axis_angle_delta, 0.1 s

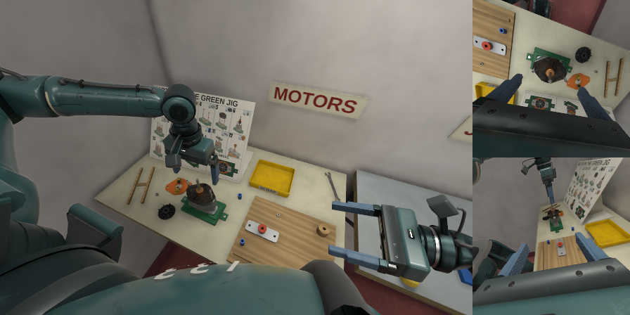R 340 -85 199, 1 95 -31, 100 -1 0, 92. L 358 270 175, -1 1 -100, -7 100 1, 110. Base. Head 24 44. Camera 104 33 555, 66 29 -69, 41 -91 0

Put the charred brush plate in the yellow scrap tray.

right position: 0.0 0.0 0.0
left position: -0.1 -0.3 -3.4; rotation: -0.11 0.10 -0.99 3.8
base: 0.0 0.0 0.0
head: 0.0 -0.1
